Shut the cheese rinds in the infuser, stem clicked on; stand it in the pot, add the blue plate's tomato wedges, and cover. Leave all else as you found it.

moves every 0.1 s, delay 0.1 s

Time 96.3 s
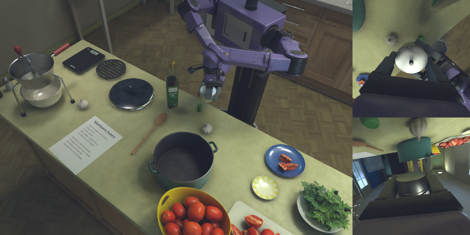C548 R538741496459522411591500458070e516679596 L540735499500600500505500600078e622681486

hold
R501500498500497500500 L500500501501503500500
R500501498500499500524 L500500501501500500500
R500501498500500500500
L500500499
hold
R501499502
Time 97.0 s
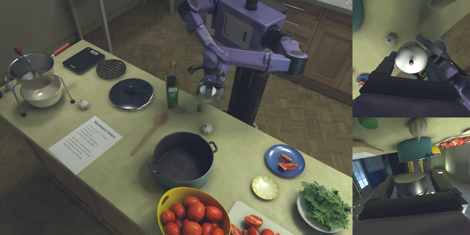C548 R538742495459522412591500458094e517680595 L540735499500600501505499600078e622681486

R504497511 L500499500
R509494523
R513491535
R516489542
R515490539
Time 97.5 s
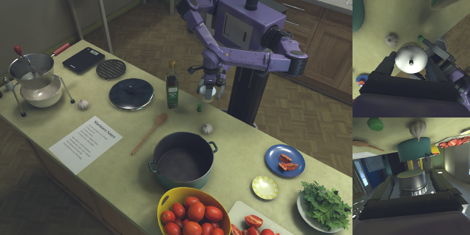C548 R541740502459522411591500458094e514677598 L540735499500600501505499600078e622681486

R511492533501500500500 L501502500
R498497530506502497500 L507513498
R483500533512504494500 L514528496
R469503542518506491500 L522544494
R461504550523507489500 L525554494e523528491
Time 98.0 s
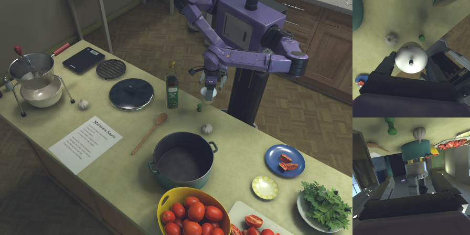C548 R541738516458530414590500456094e509671607 L542740498500600500505500600078e626684485

R457504555525507487500 L521561496e519530492
R455504558526507485500 L515561497e511529494
R455504559526507484500 L508553499
R455504559527508483500e481490572 L503541500
R456503559526508483500e485497569 L501529501
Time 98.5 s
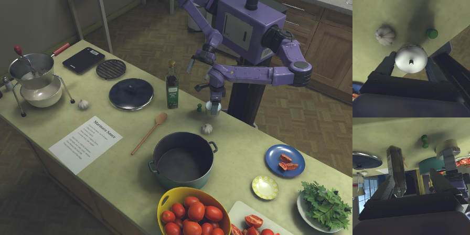C548 R524740538460564434585500448094e499663634 L549762496501600501505499600078e630694482

R458503560526508482500e487503566 L500521500499500500515
R458503560525508482500e490508561 L501513500
R458502560525508481500e492511556
R458502560525507481500e495514549
R459501559524507480500e497515542
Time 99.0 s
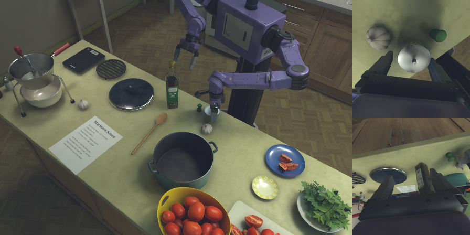C548 R507741562473589465579500439094e495666658 L549769496501600500505500600093e629696482

R461500559524507480500e498515535
R463499556522507481500
R469499548519506484500
R476499537515504487500
R485499522
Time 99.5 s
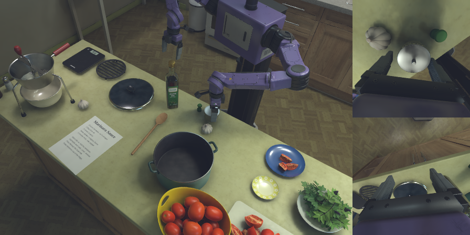C548 R492741583495600494574500432094e495670669 L549769496501600500505500600093e629697482

R492499511
R496500504502501499500
hold
hold
hold
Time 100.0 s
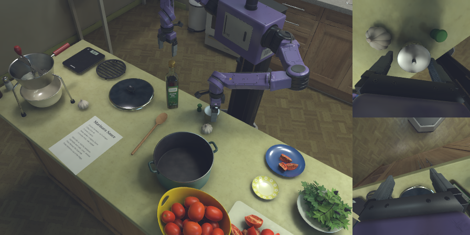C548 R489741587500600500572500431094e495670670 L549769496501600500505500600093e629697482

hold
hold
R500499502
hold
R500499503
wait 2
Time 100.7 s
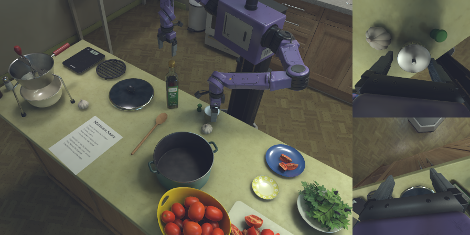C548 R489740588500600500572500431094e495670671 L549769496501600500505500600093e629697482

R501500500
hold
L500497500
L499485501
L496472503
L488466509
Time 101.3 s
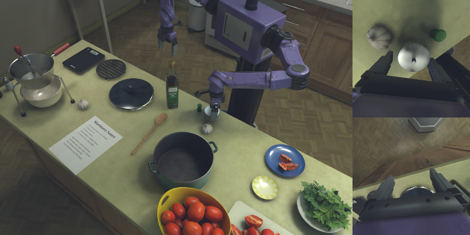C548 R489741588500600500572500431094e495670671 L549766496501600500505500600093e630695482

L478469517
L467481526501499500500
L461493531501500500460e459494507
L463500529501500501460e460499508
L471502523500500501464e469501507
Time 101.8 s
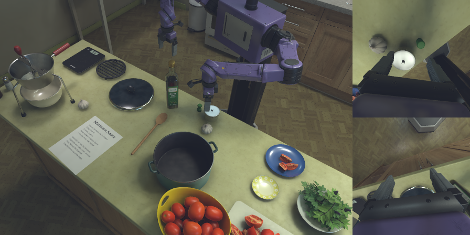C548 R489741588500600500572500431094e495670670 L537759505501600500505499600057e617690485

L483502514
hold
hold
hold
hold
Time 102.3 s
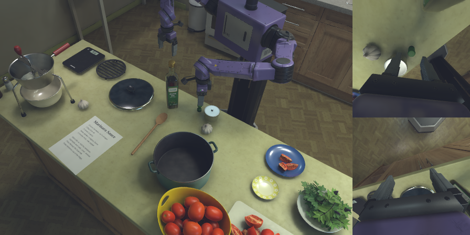C548 R489740588500600500572500431094e495670671 L533759509500600500504500600052e612691486

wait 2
L500513501
L500526501
L501538501
L501542500
L501536500
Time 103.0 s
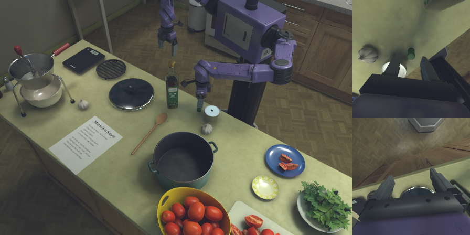C548 R489741588500600500572500431094e495670671 L533767509500600500504500600052e611694486

L500528500e496514500
L500517500e497511500
L500508500
hold
hold
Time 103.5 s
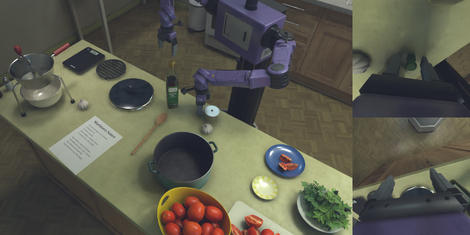C548 R489740588500600500572500431094e495670671 L533776509500600500504500600052e610698486

R500500500
hold
L500500500500500500460
L500500500500500500460
L500500500500500500460
L500500500500500500476
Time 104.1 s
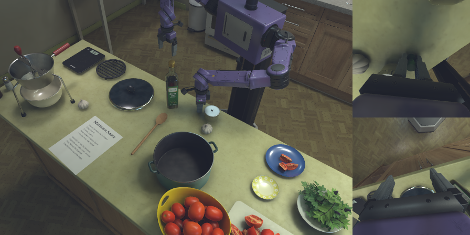C548 R489741588500600500572500431094e495670670 L533776509500600500504500600023e610698486

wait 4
L500486500
L501472500
L504457498
L510452495e516480498
L522458487
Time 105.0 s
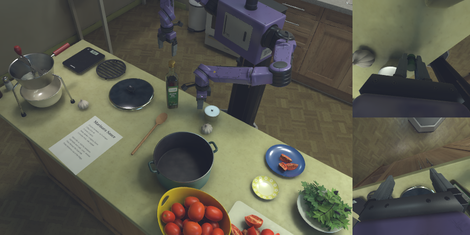C548 R489741588500600500572500431094e495670670 L534765509499600500504500600023e613693485

L534469479
L543482473
L547490471500500499500
L541495474
L532497480
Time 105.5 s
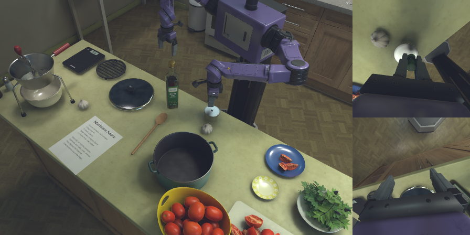C548 R489740588500600500572500431094e495670671 L549757499499600500504500600023e631691483

L519499488
L510500494
hold
hold
hold
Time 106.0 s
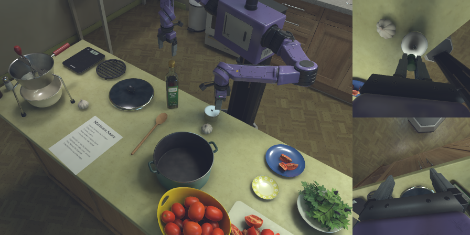C548 R489741588500600500572500431094e495670671 L553757496500600500504500600023e636691483

L491503503
L482505506e482503499
L480508506
L484510505
L492510502
L497510501
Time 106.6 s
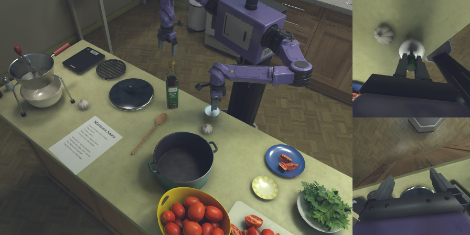C548 R489741588500600500572500431094e495670670 L548759498500600500504500600023e629693483

L500510500500500501500
L500510500
L500507500
hold
hold
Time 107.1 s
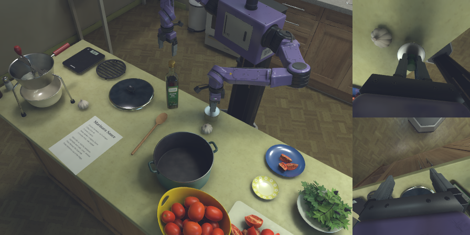C548 R489741588500600500572500431094e495670670 L548763498500600500504500600023e629694482

hold
L500501500
L500502500
L500504500
L500506500
L500507500
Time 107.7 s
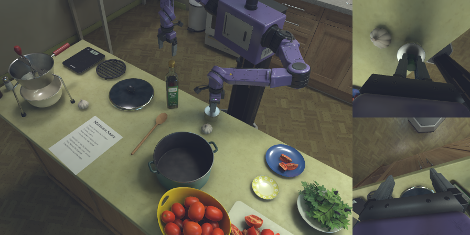C548 R489741588500600500572500431094e495670670 L548764498500600500504500600023e629694482

L500508500
L500510500
L500512500
L500514500
hold
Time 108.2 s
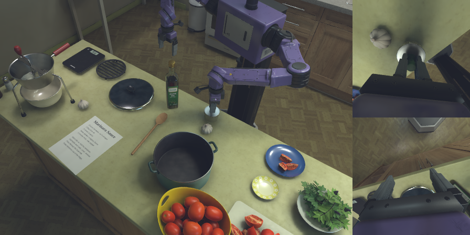C548 R490740588500600500572500431094e495670670 L547764498499600499504501600023e629694482

L501514500
hold
hold
L500499500
L500484500
L500464500
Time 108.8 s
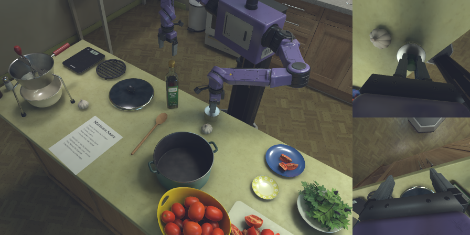C548 R490741588500600500572500431094e495670671 L548764498499600500505500600023e629694482

L499445499e504480503
L494438495500501500500e498478504
L486439488500502500500e490479505
L474449477500505500500
L464458468500507500500
